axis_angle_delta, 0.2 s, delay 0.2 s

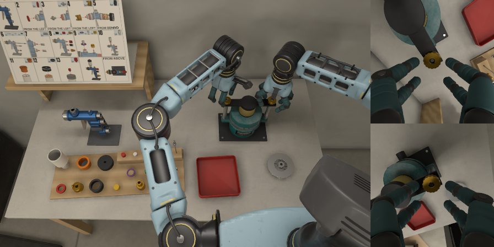R 535 -49 210, 0 0 -100, -41 -91 0, 40, tips 19 -28 131, 19 28 131, -19 28 131, -19 -28 131. L 562 116 212, 0 0 -100, -86 52 0, 40, tips 19 28 131, 19 -28 131, -19 -28 131, -19 27 131. Base. Camera -10 200 1032, 49 5 -87, 2 -100 -4

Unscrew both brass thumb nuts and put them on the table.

right position: 0.0 0.0 -0.8; rotation: -0.07 0.07 1.00 1.6; gripper: 3.8; thumb: 0.0 0.3 0.0; index: 0.0 -0.3 0.0; middle: 0.0 -0.3 0.0; ring: 0.0 0.3 0.0
left position: 0.0 0.0 -0.8; rotation: 0.02 -0.07 -1.00 0.3; gripper: 3.8; thumb: 0.0 -0.3 0.0; index: 0.0 0.3 0.0; middle: 0.0 0.3 0.0; ring: 0.0 -0.3 0.0
base: 0.0 0.0 0.0
